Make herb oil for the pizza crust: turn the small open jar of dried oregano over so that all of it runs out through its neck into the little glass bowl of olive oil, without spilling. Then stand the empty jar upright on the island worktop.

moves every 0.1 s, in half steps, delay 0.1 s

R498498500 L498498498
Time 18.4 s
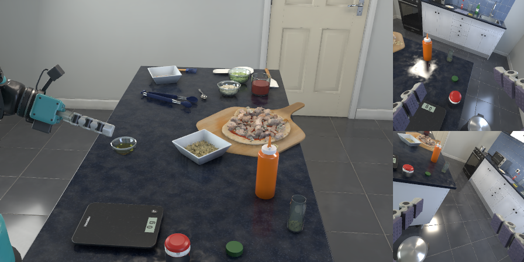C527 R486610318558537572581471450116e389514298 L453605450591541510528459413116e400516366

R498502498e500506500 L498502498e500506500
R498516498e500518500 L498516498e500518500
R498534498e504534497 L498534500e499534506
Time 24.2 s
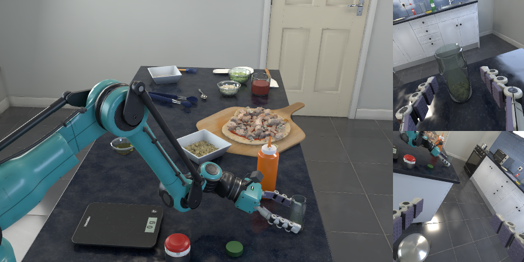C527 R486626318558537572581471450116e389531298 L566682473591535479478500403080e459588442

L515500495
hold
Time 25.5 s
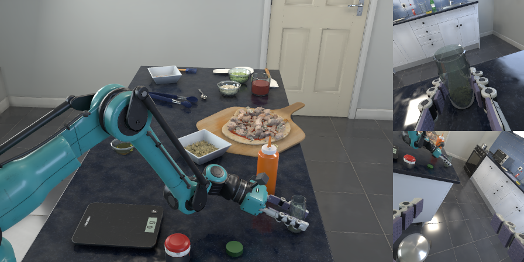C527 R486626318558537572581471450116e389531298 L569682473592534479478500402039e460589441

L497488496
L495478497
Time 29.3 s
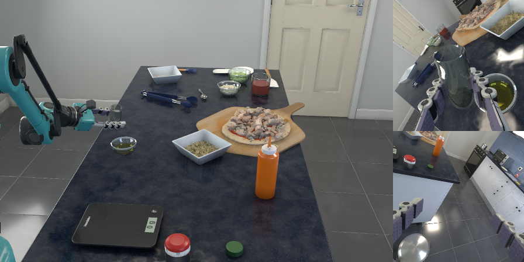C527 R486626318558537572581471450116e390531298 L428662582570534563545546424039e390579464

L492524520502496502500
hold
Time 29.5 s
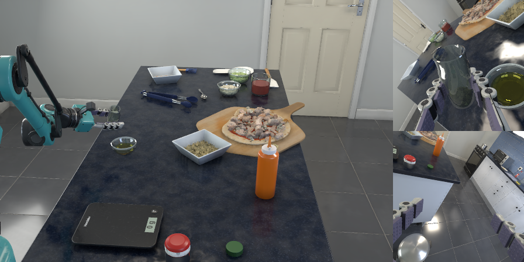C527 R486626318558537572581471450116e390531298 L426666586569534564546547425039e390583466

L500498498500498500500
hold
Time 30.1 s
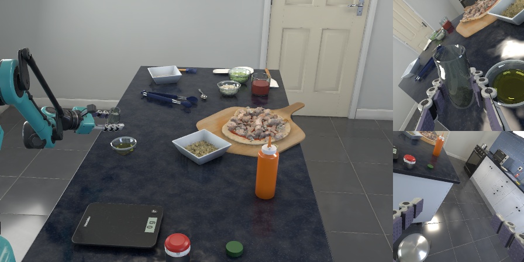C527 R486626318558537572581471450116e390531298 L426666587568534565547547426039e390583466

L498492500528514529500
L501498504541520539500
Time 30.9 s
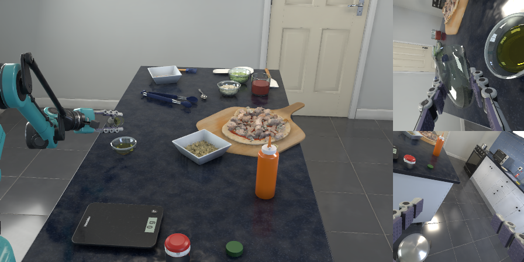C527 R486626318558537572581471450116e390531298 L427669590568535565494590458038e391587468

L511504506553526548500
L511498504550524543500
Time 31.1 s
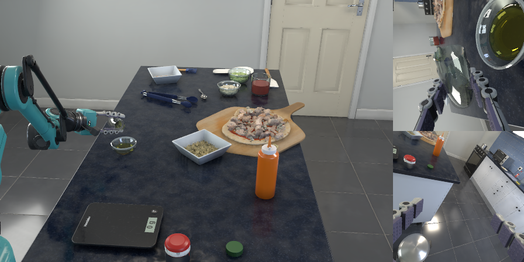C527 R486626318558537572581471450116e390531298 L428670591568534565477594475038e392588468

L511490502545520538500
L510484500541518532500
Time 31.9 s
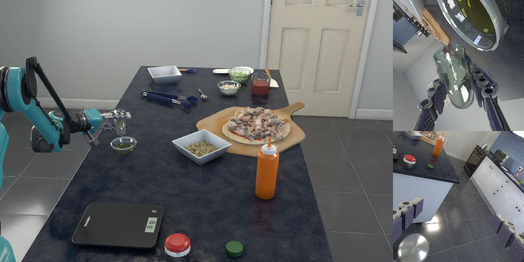C527 R486626318558537572581471450116e390531298 L432667590570526567445579527038e393588468

L509482486539510519500
L509484486539508519500
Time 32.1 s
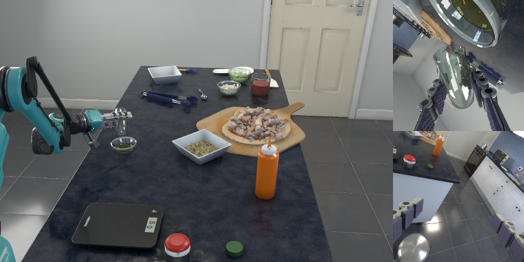C527 R486626318558537572581471450116e390531298 L433665589570522568442572538038e393588468

L509484484539508519500
L510486481539508519500
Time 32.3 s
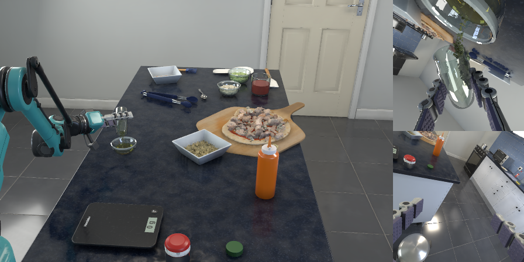C527 R486626318558537572581471450116e390531298 L434664588571518568439564547038e393588468

L510486481537506519500
L510488481537506519500
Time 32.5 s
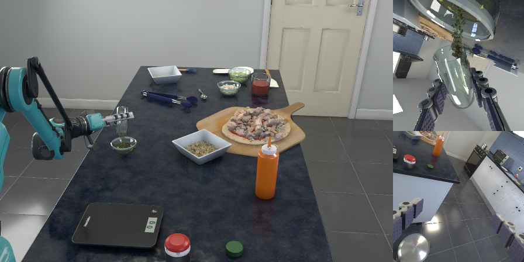C527 R486626318558537572581471450116e390531298 L435663587572514568436554555038e394589468

L510490480537504519500
L510490480537504521500
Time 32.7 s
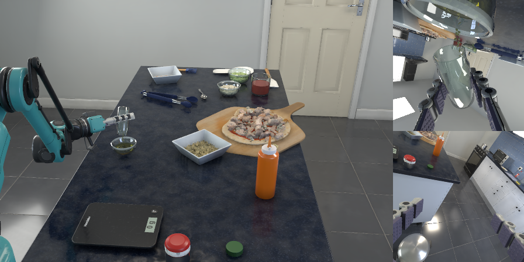C527 R486626318558537572581471450116e390531298 L436663585572511569434544562038e394589468

L512492479535504521500
L510492481533504522500
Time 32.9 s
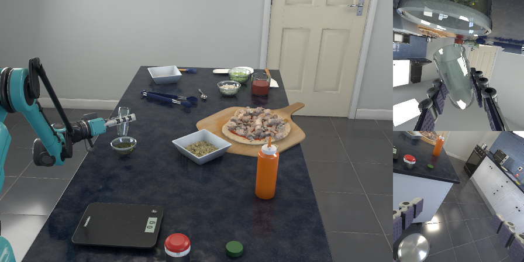C527 R486626318558537572581471450116e390531298 L437662584572508569433532567038e395589469

L509494484526502517500
L506494489519502512500
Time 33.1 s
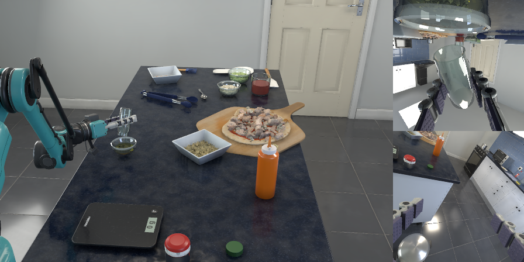C527 R486626318558537572581471450116e390531298 L438662582572506569432521570038e395589469

L502496491
hold
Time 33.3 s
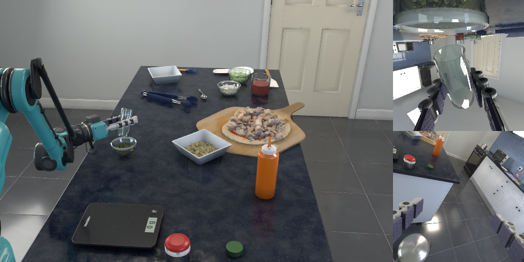C527 R486626318558537572581471450116e390531298 L439662581572505569431515571038e395589469

L497496496
hold
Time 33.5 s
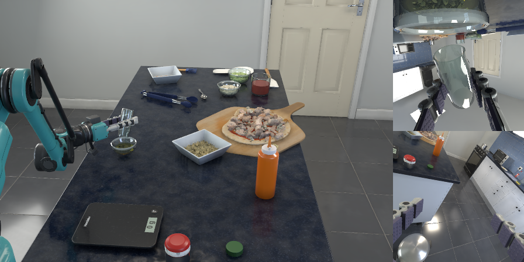C527 R486626318558537572581471450116e390531298 L439662581573504569432514572038e395589469

hold
L495494503492498493500
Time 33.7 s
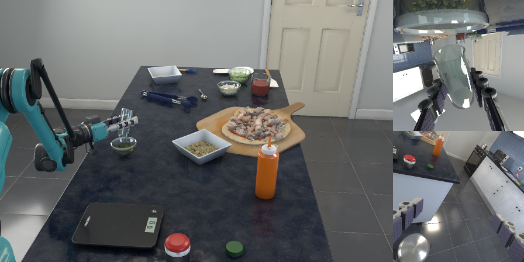C527 R486626318558537572581471450116e390531298 L439662581573504569432514572038e395589469

L490494510481498486500
L484494520462496475500
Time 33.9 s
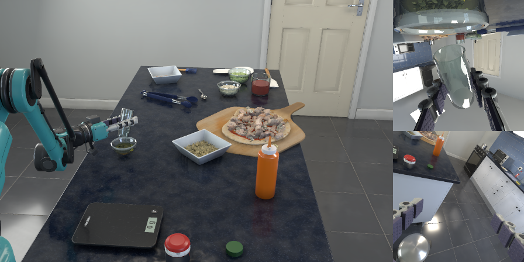C527 R486626318558537572581471450116e390531298 L439662581572505569432517571038e395589469

L477496527446494466500
L474500532431490461500
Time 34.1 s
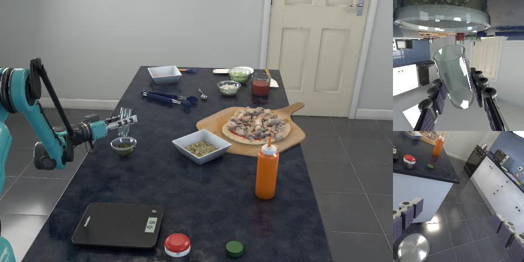C527 R486626318558537572581471450116e390531298 L437662583572507569433531567038e394589468

L472506534422488457500
L473512528415484456500
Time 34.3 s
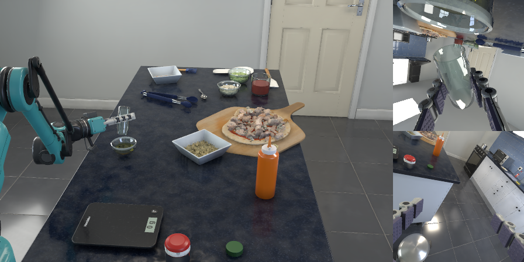C527 R486626318558537572581471450116e390531298 L435662586572514569436552557038e393588468

L473518520415480456500
L476520503415478454500
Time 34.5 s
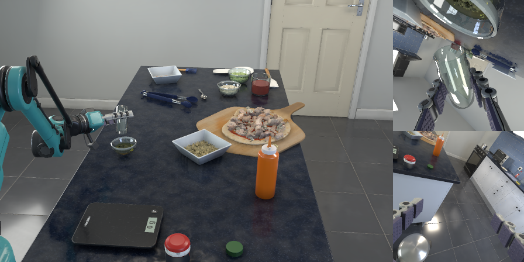C527 R486626318558537572581471450116e390531298 L433664589571522567442572538038e393587468

L478520482418476452500
L481512459422478449500
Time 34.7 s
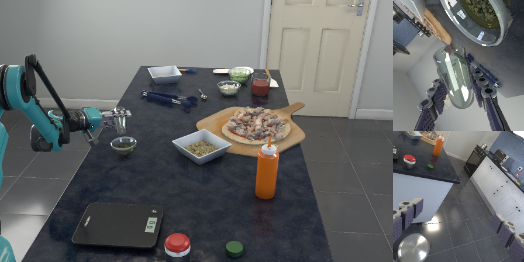C527 R486626318558537572581471450116e390531298 L431666590570529565451586514038e392586467

L485504438427480446500
L492494424431482445500
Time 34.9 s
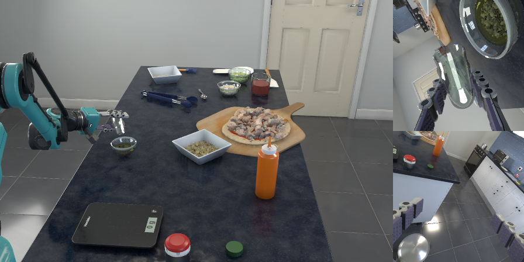C527 R486626318558537572581471450116e390531298 L430668587570533564461592495038e392585467

L496488413434484446500
L497484409436486448500
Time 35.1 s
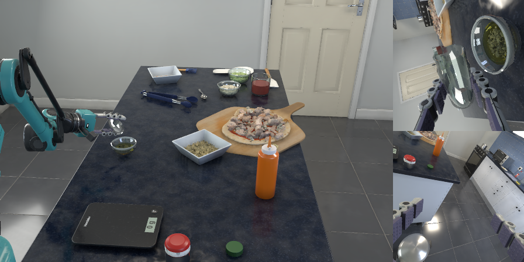C527 R486626318558537572581471450116e390531298 L429668579572534560482593469038e390580464

L497484407436486450500
L499488408434486450500
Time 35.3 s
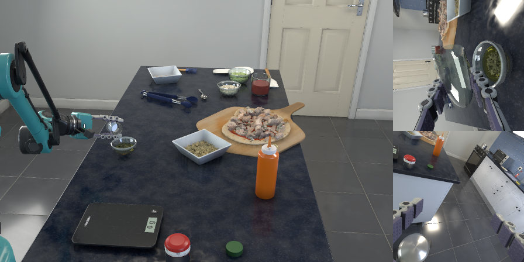C527 R486626318558537572581471450116e390531298 L429666571574534557498587451038e389576462

L502496410431486453500
L500508414429486454500
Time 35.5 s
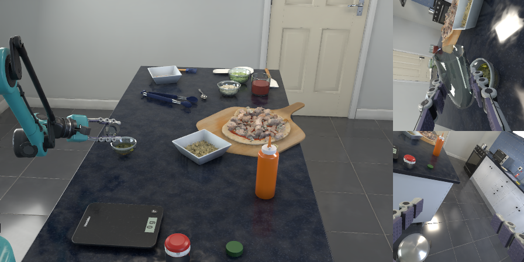C527 R486626318558537572581471450116e390531298 L429666564577534554512575435038e388574461

L499518418427484454500
L500530431425480452500
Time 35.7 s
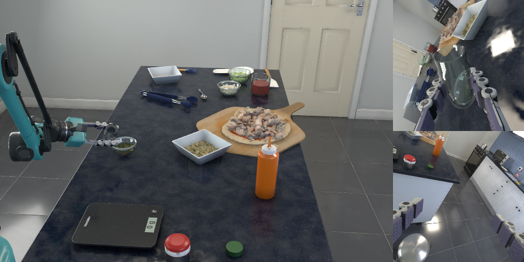C527 R486626318558537572581471450116e390531298 L429667556579535550525557421038e387573460

L502538442425478454500
L500546463435480462500
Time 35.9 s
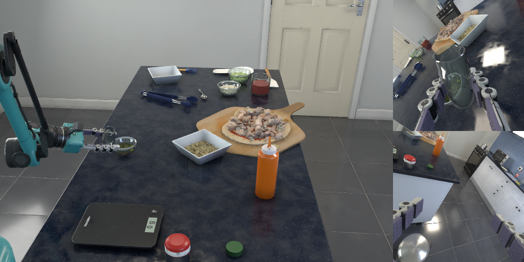C527 R486626318558537572581471450116e390531298 L429670550581534547537533413038e386574461

L499552478449484472500
L498548490468490482500
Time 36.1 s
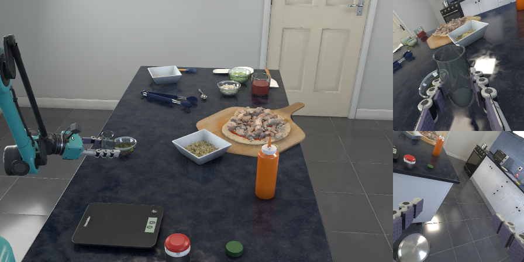C527 R486626318558537572581471450116e390531298 L429674547582534546545512411038e386578463

L499540496
L500526498
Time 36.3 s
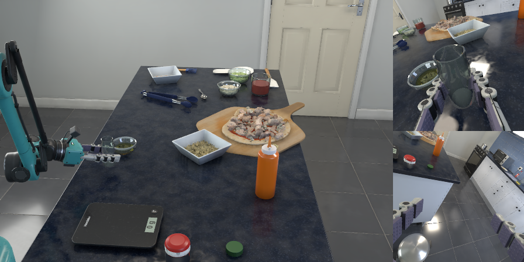C527 R486626318558537572581471450116e390531298 L429679547583534545548501412038e385581464

L500516498
hold
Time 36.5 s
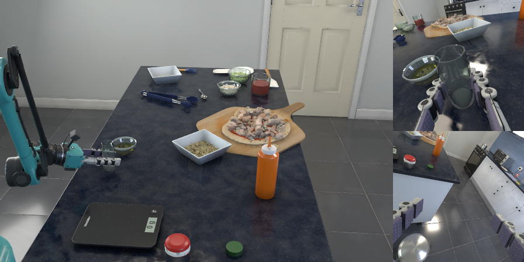C527 R486626318558537572581471450116e390531298 L429682547583534545548500412038e385583465

hold
hold
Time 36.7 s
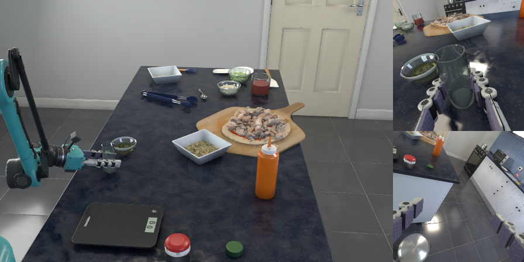C527 R486626318558537572581471450116e390531298 L429682547583534545548500412038e385583465

L498496498500500500540
L498496498500500500540
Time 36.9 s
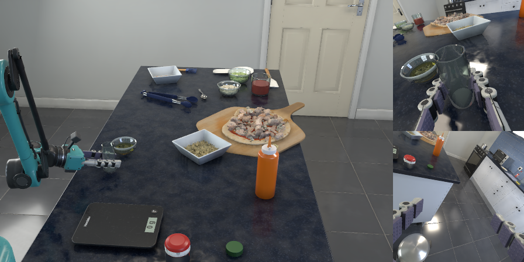C527 R486626318558537572581471450116e390531298 L429682547583534545548500412038e385583465

L498496498500500500540
L498496498502500500537
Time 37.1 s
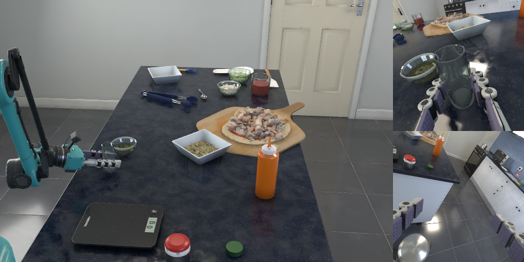C527 R486626318558537572581471450116e390531298 L429682547583534545548500412052e385583465

hold
hold
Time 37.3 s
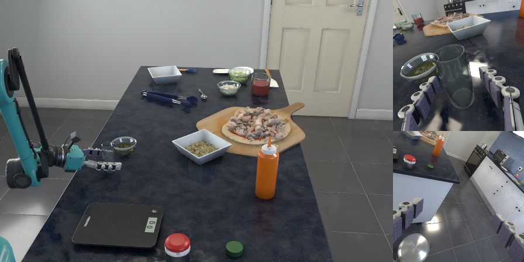C527 R486626318558537572581471450116e390531298 L429682547583534545548500412079e385583465

hold
L492494493
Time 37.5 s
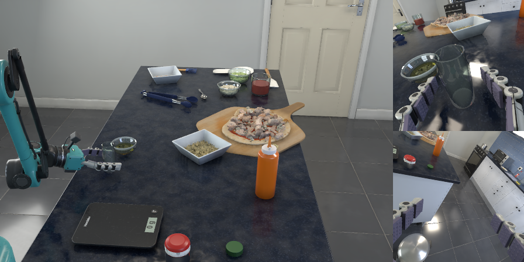C527 R486626318558537572581471450116e390531298 L429682547583534545548500412080e385583465

L483490487
L467480478
